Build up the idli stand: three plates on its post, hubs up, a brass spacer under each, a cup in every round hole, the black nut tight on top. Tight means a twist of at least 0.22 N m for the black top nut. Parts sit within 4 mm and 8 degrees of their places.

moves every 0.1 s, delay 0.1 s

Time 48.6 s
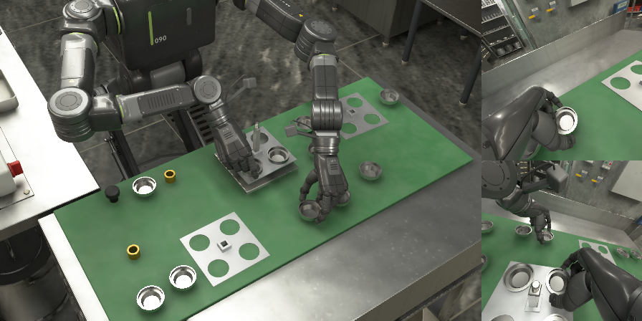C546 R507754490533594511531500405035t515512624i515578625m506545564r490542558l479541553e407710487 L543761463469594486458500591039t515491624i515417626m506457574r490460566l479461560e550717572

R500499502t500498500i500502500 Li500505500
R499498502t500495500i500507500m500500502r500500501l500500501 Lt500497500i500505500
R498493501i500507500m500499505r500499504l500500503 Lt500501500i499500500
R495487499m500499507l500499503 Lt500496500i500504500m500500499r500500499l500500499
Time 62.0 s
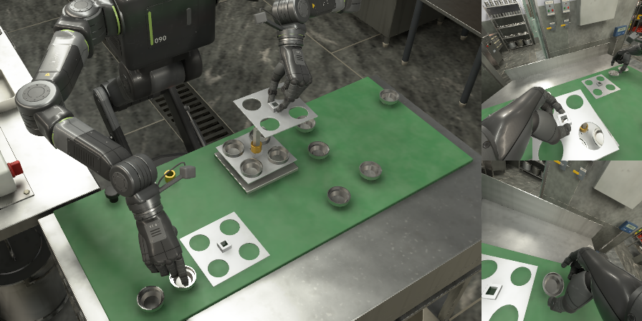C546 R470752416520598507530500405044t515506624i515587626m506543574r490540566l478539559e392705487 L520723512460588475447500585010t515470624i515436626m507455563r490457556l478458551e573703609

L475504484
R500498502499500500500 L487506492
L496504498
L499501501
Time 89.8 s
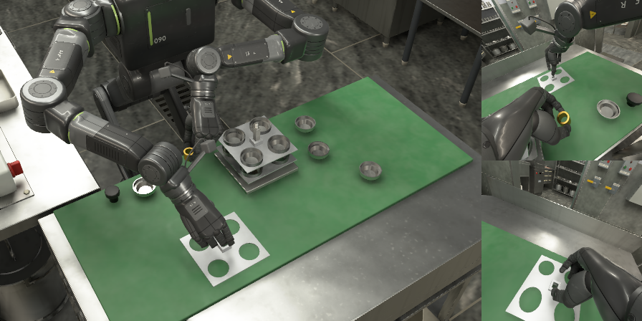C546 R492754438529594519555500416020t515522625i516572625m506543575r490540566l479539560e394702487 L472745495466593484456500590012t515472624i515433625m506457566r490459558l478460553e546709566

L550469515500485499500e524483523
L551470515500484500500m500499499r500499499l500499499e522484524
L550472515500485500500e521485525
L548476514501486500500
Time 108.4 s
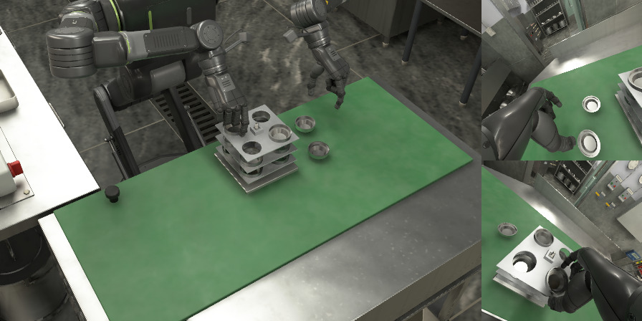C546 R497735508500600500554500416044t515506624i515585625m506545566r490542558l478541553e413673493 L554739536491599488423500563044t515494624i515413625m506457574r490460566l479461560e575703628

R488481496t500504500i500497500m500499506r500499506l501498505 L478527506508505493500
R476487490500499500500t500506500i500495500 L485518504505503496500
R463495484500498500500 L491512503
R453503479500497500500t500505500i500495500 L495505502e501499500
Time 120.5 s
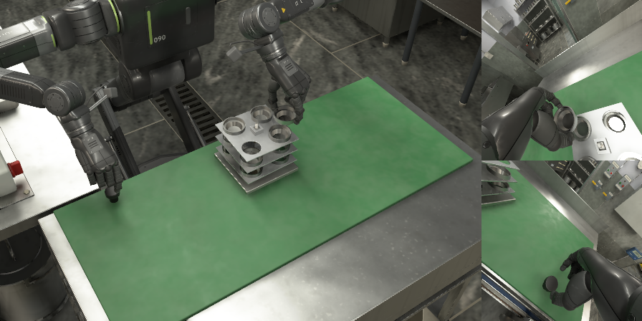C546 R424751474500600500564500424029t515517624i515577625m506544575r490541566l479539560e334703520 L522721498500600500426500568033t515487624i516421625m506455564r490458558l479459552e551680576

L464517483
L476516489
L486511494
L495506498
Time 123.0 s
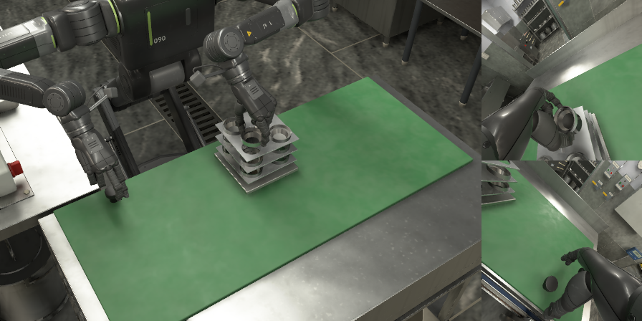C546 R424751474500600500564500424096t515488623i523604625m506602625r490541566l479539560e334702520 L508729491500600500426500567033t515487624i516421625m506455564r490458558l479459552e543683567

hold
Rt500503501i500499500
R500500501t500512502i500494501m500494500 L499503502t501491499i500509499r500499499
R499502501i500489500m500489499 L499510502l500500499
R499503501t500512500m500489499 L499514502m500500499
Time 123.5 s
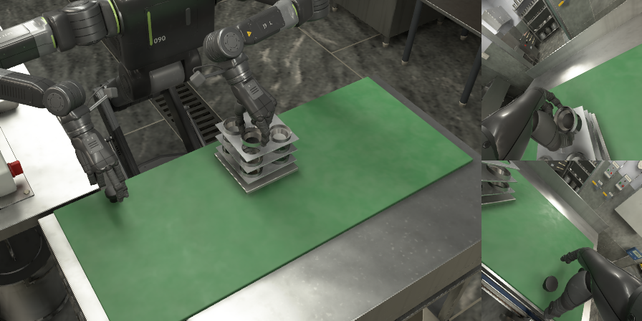C546 R424751474500600500564500424096t515491624i523599626m506605626r490541566l479539560e334702520 L508729491500600500426500567033t515486624i515421625m506455564r490458558l479459552e543683567

R500504501t500510500m500489500 L500514501r499499499
R500504502t500509499i500495499m500487500 L500510501t500496500i500504500
R500504502t500512500i500489500m500488501 L500505501t499500500i501500500m500500501r500500501l500500501
R500503502t500511500i500488500m500488500 L500501502t500501500i500499500m500500501r501501501
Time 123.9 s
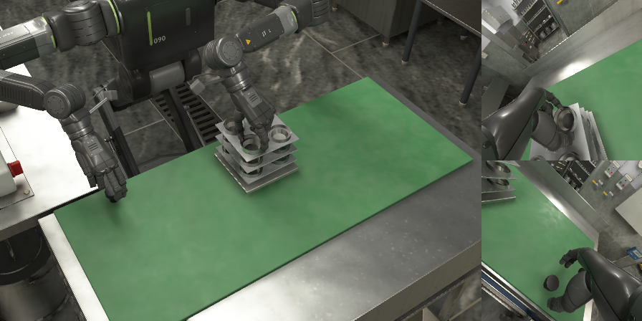C546 R424753474500600500564500424070t515506625i523591625m506589625r490541566l479539560e334703520 L508735491500600500426500567033t516486624i515421625m506455563r490457557l478459551e544686566

R500503501t500505500i500490500m500495500 Lt500502500i500498500
R500504501t500503500m500496500 Lt500502500i500498500
R501504501t500499500i500499500 Lt500503500i500497500
R501504501t500505500i500498500m500496500r500500498l500500498 L500495501t500505500i500495500m500501504r500501502l501501502
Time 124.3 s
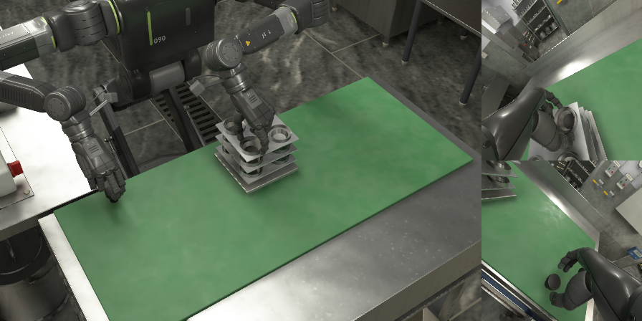C546 R423754474500600500564500424049t515515624i523578625m506579625r490541566l479539560e334703520 L507735491500600500426500567036t516488624i515418625m506455564r491458558l478459552e544686566

R501503501t500501500i500499500m500499500r500499500l501500500 L500489501m500501507r500503503l501502503
R500503502t500505499i500496499m500497499r500500499l500500499 L502480505i500497500m500501507r499502506l500501502
R500503502t500499500i501500500m500501500r500500501l500500501 L506471510500500501500m500500506l501502503e504484508
R500504502i500501500 L514467522499500502500t499501500l501501503e514482519
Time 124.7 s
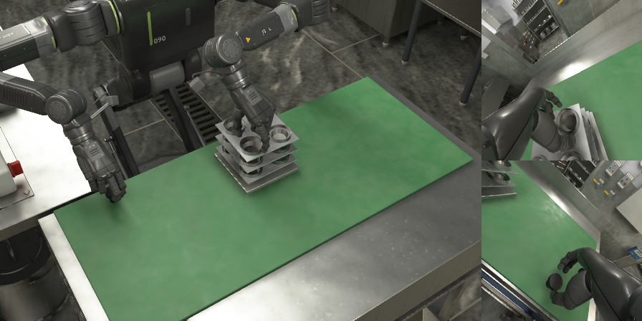C546 R424756474500600500564500424044t515517624i523576625m506576625r490540566l479539559e334703520 L508732491500600500426500567043t516493624i515414625m506457570r491460561l479460555e544685567

R500504501 L522470535497499503500r500500502e527486531
R501504501i500501500 L529477546496498503500m500500501r500500502l500500502e536494541
R501503501t500501500m500499500 L532482551496498503500e537498547
R500503502t500505500i500495500m500495500 L533487553497498503500l500500501e536501552
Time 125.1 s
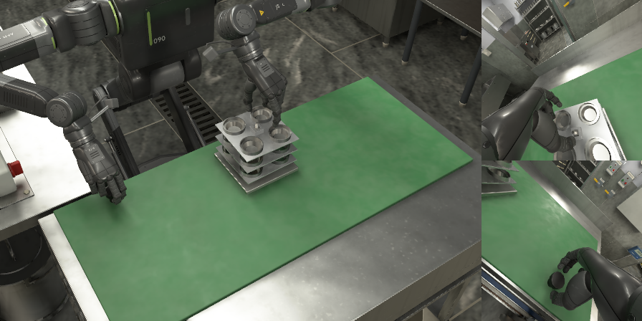C546 R424759474500600500565500424046t515517624i524577625m506577625r490540566l479539560e334703520 L517719506497600496425501566044t515494624i515413625m506457574r490460565l479461558e558679583

L532491553497498504500l500500501e532503555
R500500501t500505500m500495500 L532492553497498504500
Rt500504500i500496500m500495500 L532494553497498504500
Rt500504500i500496500m500495500 L533496553496498503500
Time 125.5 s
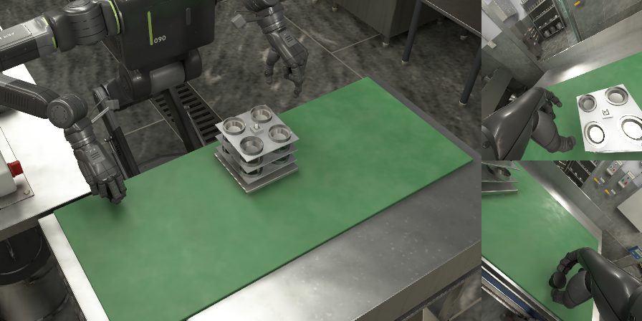C546 R423760474501600500564500424036t515521624i523572625m506572625r490540566l479539560e334703520 L528716524492599491423500564044t515494624i515413625m506457574r490460566l479462559e567681601

Rt500504500i500496500m500495500 L533498553496498503500
Rt500499500i500495500m500498500 L532498550497498503500
Rt500503499i500499500 L529499546498498503500
Rt500508498i500498499m500497498r500500498l500500498 L522500535
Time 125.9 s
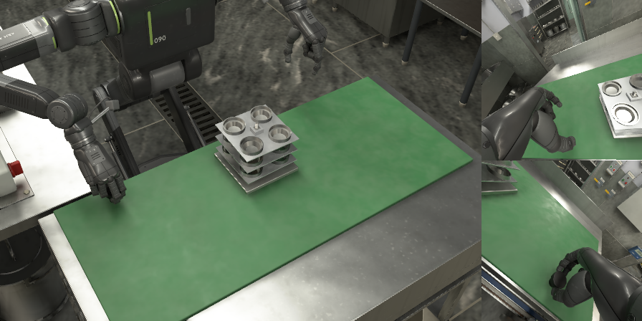C546 R424760474501600500564500424031t515522625i524569625m506568626r490540566l479539560e334703520 L541715544489598485421501562044t515494624i515413625m506457574r490460566l479462559e574688628

Rt501512498m500496498r500500497l501500497 L514500523
R501497500t501510498i499497499 L508500511500500500500
R503493501m500495499r500500497l501501497 L503499504
R510487503i499496500r500500497
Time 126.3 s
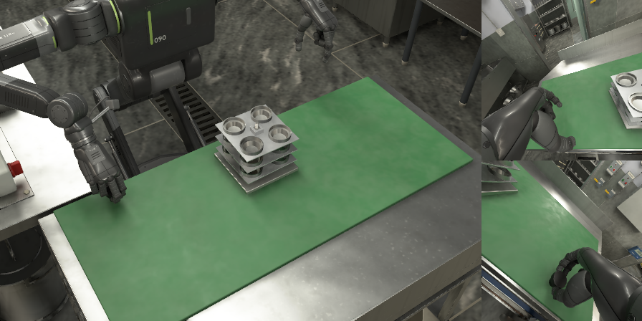C546 R424759474500600500564500424030t515524624i524569625m506568625r490540564l479539557e334703520 L547715555487598483421500561044t515494624i515413625m506457574r490460566l479461559e574692643

R519481506500499501500l500500498
R530475510500496501500i500495499r500500497l500500498 L501500500
R539472514500492500500e524482474 Le499500500
R545472517500488500500r499500497l500501498e529479472
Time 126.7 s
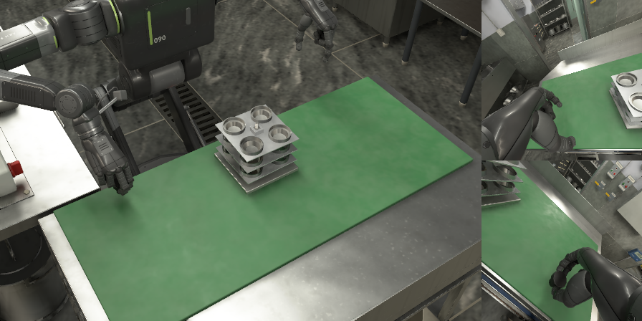C546 R430753476500600500566500425030t515524624i523569626m506568626r491540561l479540554e338701515 L547715555488598483421500561044t515494624i515413625m506457574r490460566l479462559e573692643

R549472518500486500500e535476472
R550474518500486500500e538477472 Le499498502
R549474517500486500500r500501498l500501498e539475476
R549475518500486500500
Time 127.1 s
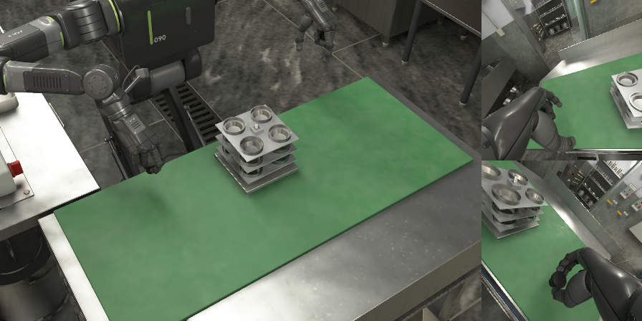C546 R449742483500600500578500438029t515524624i524569625m506568626r490540558l478541552e351692503 L547715555487598484421500561044t515494624i515413625m506457574r490460566l479462559e573692643

R550476519500486499500
R551477519500486499500r500502499
R551478518500486499500
R550479518500486500500
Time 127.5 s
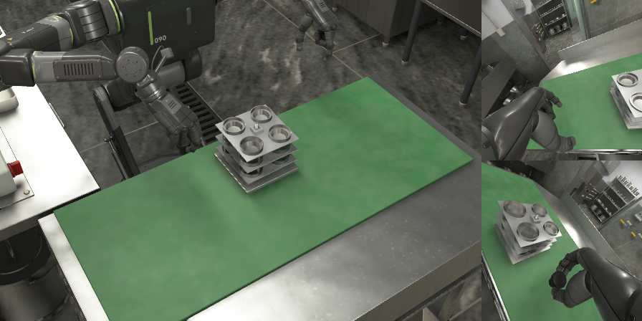C546 R470732491500600500589500454029t515524624i524569625m506568626r490541556l478541551e369683495 L548715555487598483421500561044t515494624i515413625m506457574r490460566l479462559e573691643

R550479519500486500500e548482493
R551480519500486499500
R552481519500486499500
R547486518500488499500
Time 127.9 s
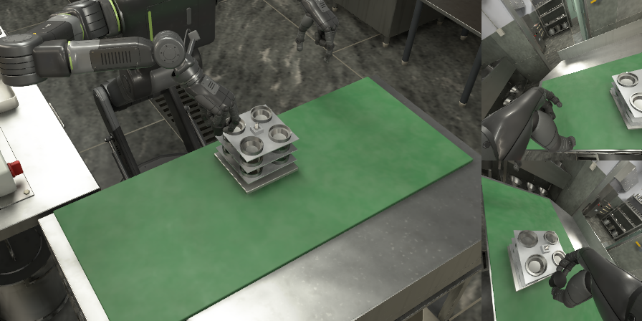C546 R493723499500600500597500475029t515524624i524569625m506568626r490543556l478541551e395675492 L548715555487598483421500561044t515494624i515413625m506457574r490460566l479462559e573691644

R543489516500490499500
R532495512500494499500
R520500508
R508503504
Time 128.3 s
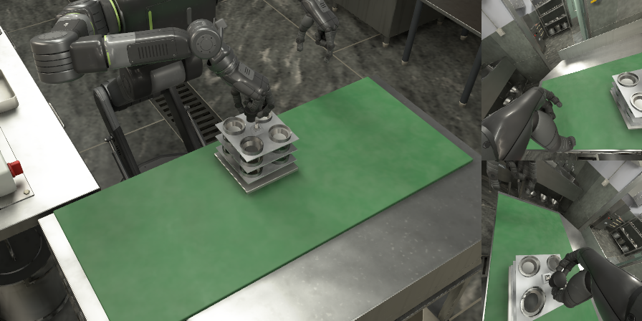C546 R509720504500600500599500487029t515524624i524569625m506568626r490543556l478541551e407675492 L548715555487598483421500561044t515494624i515413625m506457574r490460566l479462559e573691644

hold
hold
R499499500
hold
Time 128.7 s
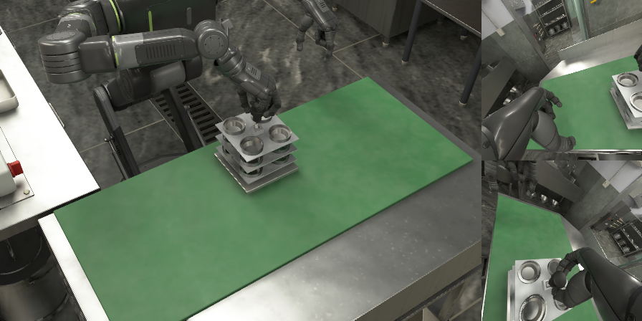C546 R511721505500600500599500487029t515524624i524569625m506568626r490543556l478541551e410675492 L548715555487598483421500561044t515494624i515413625m506457574r490460566l479462559e573691643

hold
hold
R497498500 L497499500
R496498500
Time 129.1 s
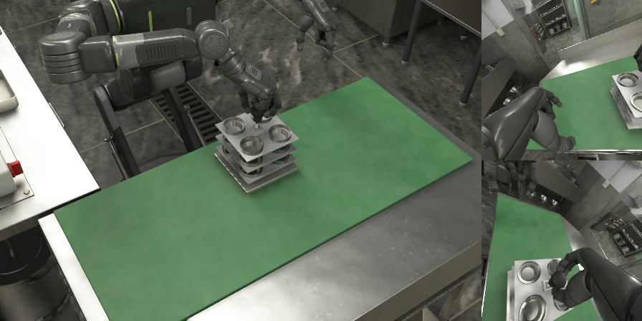C546 R511721505500600500599500487029t515524624i524569625m506568626r490543556l478541551e410675492 L548715555487598483421500561044t515494624i515413625m506457574r490460566l479462559e573691644

hold
L498498500
hold
hold
R498502500e499497501
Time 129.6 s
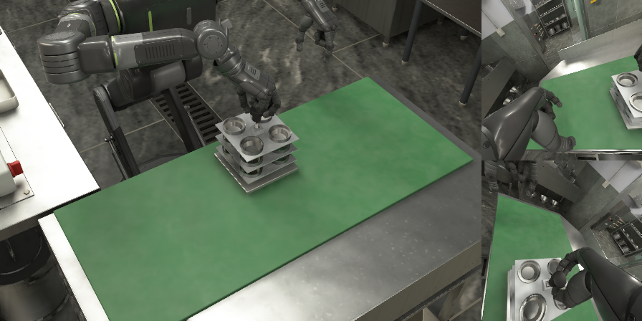C546 R511721505500600500599500487029t515524624i524569625m506568626r490543556l478541551e409675492 L548715555487598483421500561044t515494624i515413625m506457574r490460566l479462559e573691643

R499506500
R499508500
R499509500
R498507500 L498499500
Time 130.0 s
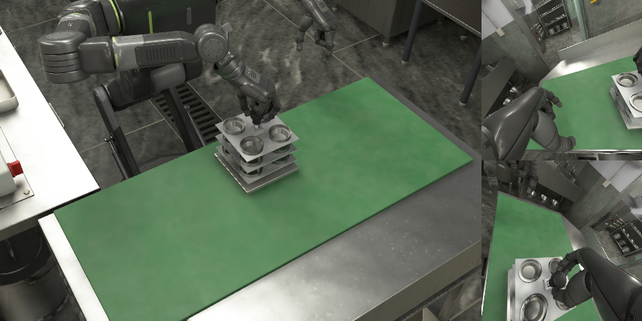C546 R511724505500600500599500487029t515524624i524569625m506568625r490543556l478541551e409675492 L548715555487598483421500561044t515494624i515413625m506457574r490460566l479462559e573691643

R498505500
R498503501
R498503501
hold
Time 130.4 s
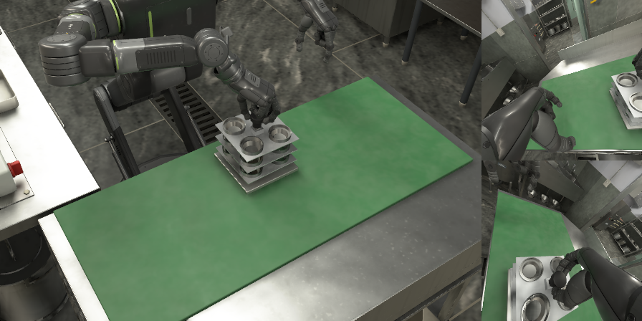C546 R511726505500600500599500487029t515524624i524569625m506568626r490543556l478541551e409676492 L547715555487598483421500561044t515494624i515413625m506457574r490460566l479462559e573691643

hold
R498500500500518500500t501510498i499495499m500494498
R498500500500535501500t501516496i499492498m500492497
R499500501500547501500t501517496m500491497e523482511
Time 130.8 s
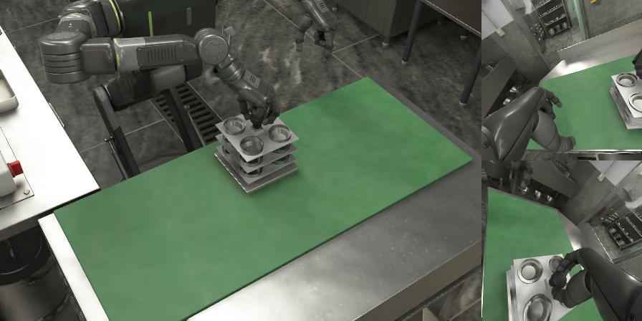C546 R511727505500600500596500472029t515524624i524569625m506568625r490543556l478541551e410675492 L547715555487598483421500561044t515494624i515413625m506457574r490460566l479462559e573691643

R499500501500554500500
R499500500500558500500t502516496
R499500500499560500500
R499500500499560500500
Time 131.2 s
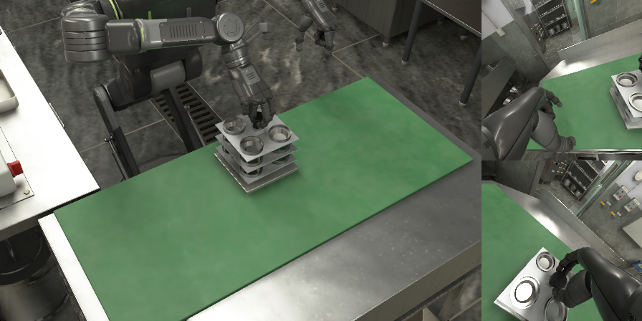C546 R511727505500600501552500415029t514524624i524568625m507567625r490543556l478541551e421667498 L547715555487598483421500561044t515494624i515413625m506457574r490460566l479462559e573691643

R499500500499560500500
R499500500500560501500t504517496
R499499500501560500500e545522518
R499500500500550500500t502510498i499496499m500495498e536531510
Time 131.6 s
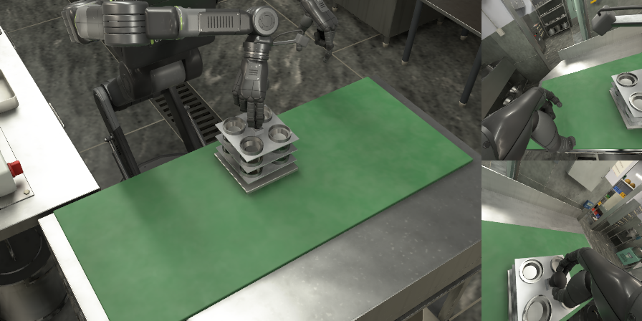C546 R511727505500600500472500404029t514524624i524568625m507567625r490543556l478541551e440665508 L547715555487598483421500561044t515494624i515413625m506457574r490460566l479462559e573691643

R499500500500529501500t500501500i500499500m500499500
R499500500500500501500t500499500i500501500m500501500
R499499500501470500500t501499500i500502500m500502500e482484494
R499499500501449500500t501498500i500503500m500502500e466477487
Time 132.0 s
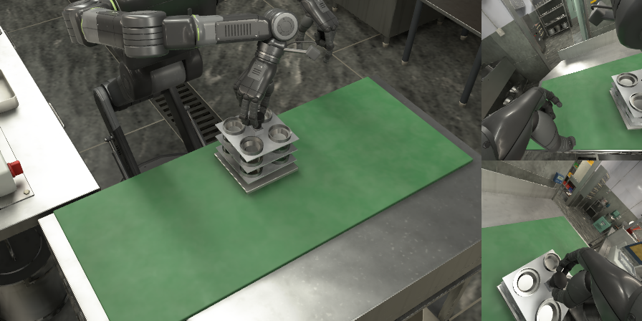C546 R511727505500600500448499415032t514522624i524569625m507569625r490543556l478541551e449673510 L548715555487598483421500561044t515494624i515413625m506457574r490460566l479462559e573691643

R498498500500441500500t500498500i500503500m500502500
R498499500500440500500t499497500m500503500
R498499500500440499500
R499499501501440500500t500499500i500502500m500503500r500500503l500500503
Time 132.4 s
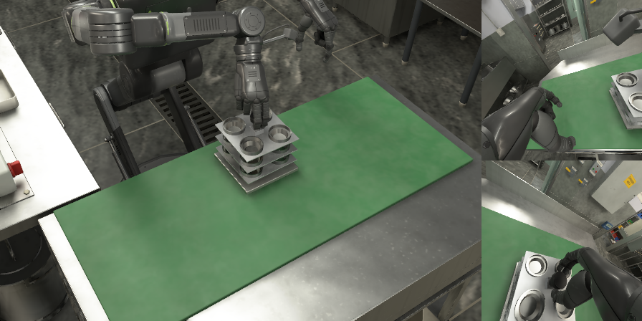C546 R511727505499600500525500403037t514520624i524572625m507572625r490543556l478541551e433667503 L547715555487598483421500561044t515494624i515413625m506457574r490460566l479462559e573691643

R499499501501439500500r500499504l500499503e452517477
R499498500500442499500t501506500i500496500m500495500r500498510l501498508
R498498500500446499500i500496500r500498508l501498507
R499498500501452499500t501506500
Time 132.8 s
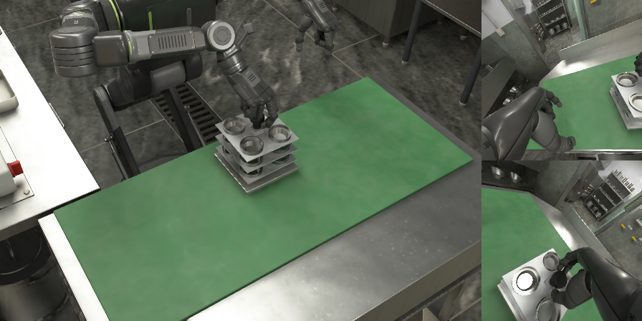C546 R511727505499600499592501460033t515523624i524571625m507570626r490540565l479539558e412675492 L547715555487598483421500561044t515494624i515413625m506457574r490460566l479462559e573691643

R500498499501468499500t500505500i500501500m500499500
R499499500t500503499i499499500m500497499
Rt500510497i499496499m500495498r500500498l500500498
Rt501515496i499493499m499492497r500500497
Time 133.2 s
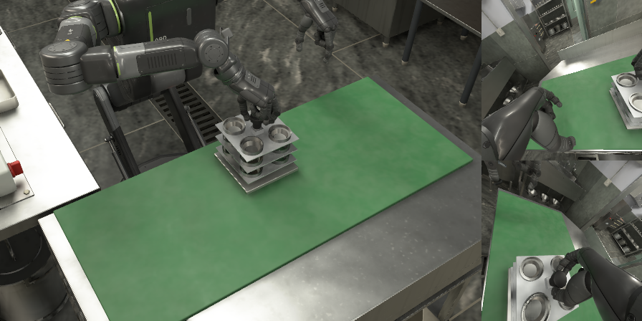C546 R511727505500600500599500487031t515524625i524571625m507569626r490540566l479539560e410680490 L547715555487598483421500561044t515494624i515413625m506457574r490460566l479462559e573691643

Rt500512497i500494499m500494498l501500497
R499498500500508500500r500500497l501501497
R499498500500525500500r500500497
R499499500500541500500i499495499r500500497l500500498e516483508
R499499501500551500500t502512497m499494498r500500497l500500498
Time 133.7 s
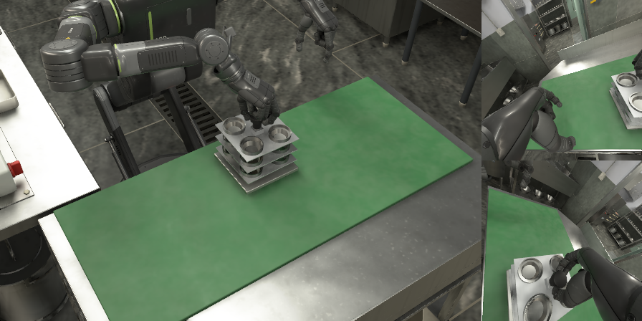C546 R511727505499600500596501473029t514525624i524569625m507569625r490540562l479540556e411678491 L547715555487598483421500561044t515494624i515413625m506457574r490460566l479462559e573691643

R499499500500557500500t502513497m499493498l500500498
R499499500499560500500t503515497i499494499r500501497l500501498
R499498500499560500500t502517496i499493498m500492497l500501498
R499498500499560500500l500501498
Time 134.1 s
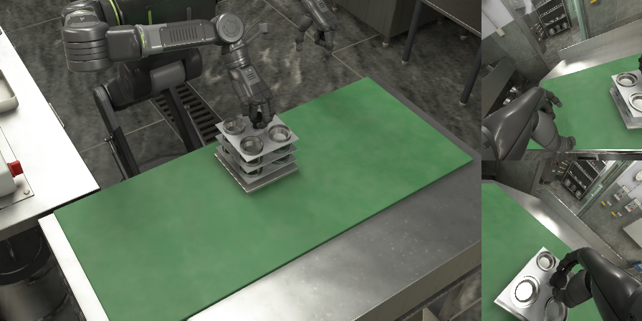C546 R511727505500600501552501414029t514525624i524569625m506568625r490540559l479540553e424670497 L547715555487598483421500561044t515494624i515413625m506457574r490460566l479462559e573691643

R499499499500560500500r499501498
R499499499500561500500t503517496i499494499l500501499e547499530
R499498499500558501500t503514497i499495499m500494498r500501499e542512524
R499498500500539501500t501506499i500498500m500498500r500500501
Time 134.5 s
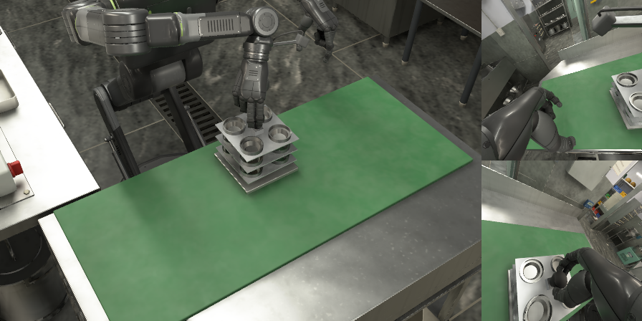C546 R511727505501600500472500404029t513524624i524568625m506568625r490542556l478541551e442669508 L547715555487598483421500561044t515494624i515413625m506457574r490460566l479462559e573691643

Rt501500500i500501500m500501500r501499501l500499501
R498498499500484500500t501499500e490491497
R498499500500458500500t501498500i500502500m500502500e473479491
R498499500500443500500t501498500i500503500m500502500
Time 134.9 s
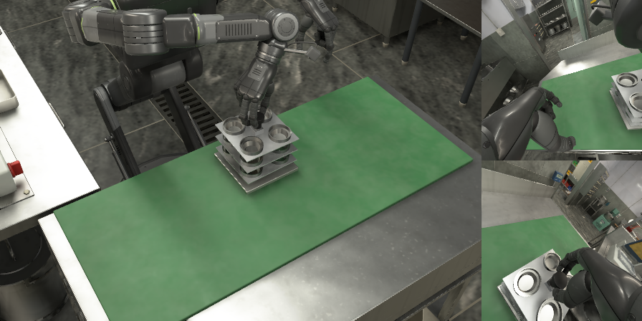C546 R511727505500600500448500415032t513522624i524569625m506569625r491541557l478541552e448671510 L548715555487598483421500561044t515494624i515413625m506457574r490460566l479462559e573691643

R497499501501440500500t500498500i500504500m500503500e456498474
R498499500501439500500t500498500i500502500
R499499500500439500500m500502500r500500502l501500501
R499499501500440500500t501499500m500502500r499499504l501498503
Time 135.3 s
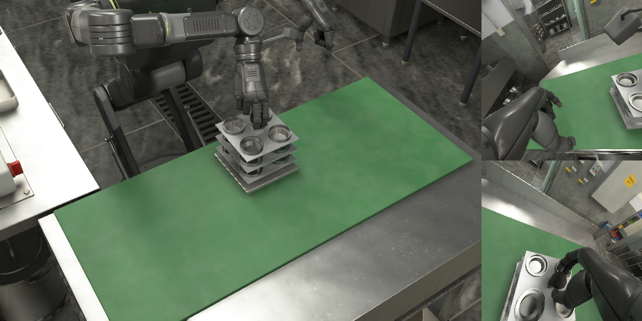C546 R511727505500600500525500403038t514520624i524573625m506572625r491541557l478541552e430668501 L547715555487598483421500561044t515494624i515413625m506457574r490460566l479462559e573691643

R499499501500441500500t501504500i500499500m500497500r499499508l501498507
R498499501501444499500t501506500i500496500m500495500
R498499500501448499500
R499499499501459499500t501505500i500496500m500495500
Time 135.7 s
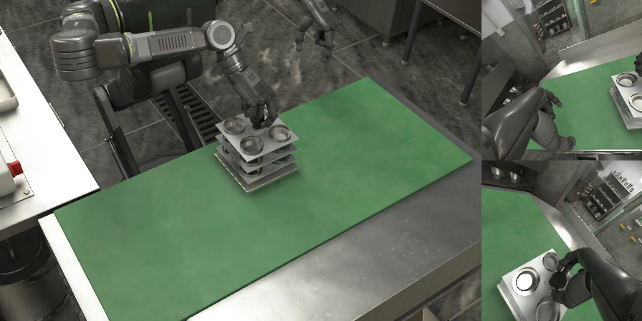C546 R511727505499600499587500451034t514522624i524572625m506571625r490540564l479539558e414676493 L547715555487598483421500561044t515494624i515413625m506457574r490460566l479462559e573691643

R500499500501478499500t500501500i500499500m500498500
R499499501t501508498i499496499m500497498r500501499l500501499
R499499501500499499500t500515496i499494499m500495498r500500497l500500498
Rt500513497i499495499m500495498l501500497
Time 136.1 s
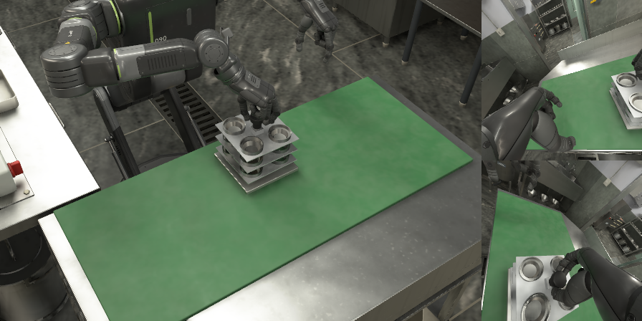C546 R511727505500600500599500487030t515524624i524570625m506568625r490540565l479539559e410682490 L547715555487598483421500561044t515494624i515413625m506457574r490460566l479461559e573691643

R499499500500502500500t500513497i499494499m500494498r500500497l501501497
R499499500500517500500t501515497i499493499m500493498r500500497l501501497
R499499501500534500500
R499499501500547500500t501515496r500500497l500500498
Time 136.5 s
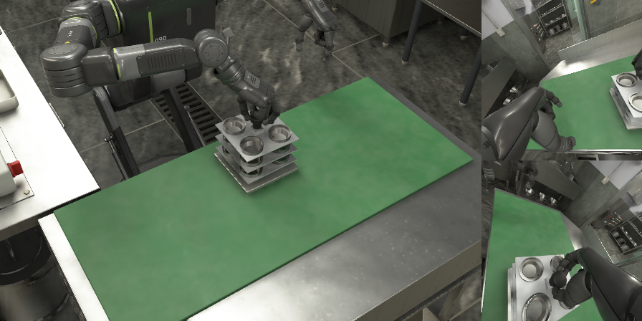C546 R511727505500600500598500479029t515525624i524569625m506568625r490540562l479540555e410681490 L547715555487598483421500561044t515494624i515413625m506457574r490460566l479462559e573691643

R499499501500554500500t501516496i499493498l500500498
R499499500500558500500t502517495m500492497r500501497l500500498
R499499500500560500500l500501498
R499499500500561500500t503517495i499493498r500501498
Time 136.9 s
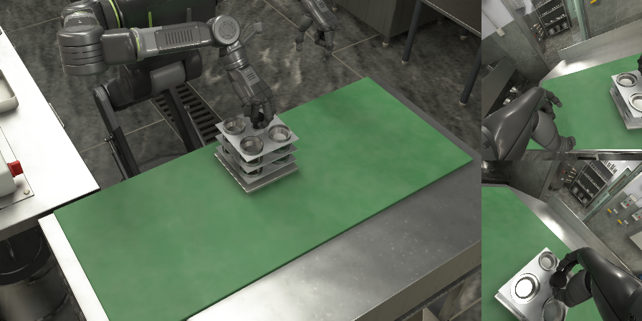C546 R511727505500600501561500421029t514525624i524569625m506568625r490540559l479540553e421672496 L547715555487598483421500561044t515494624i515413625m506457574r490460566l479462559e573691643

R499499499499560501500r500501499
R499499500500560501500e549496530
R499499499500560501500t504518496r500501499l500501499
R499498500500550500500t502510498i499497499m500496499e536518517
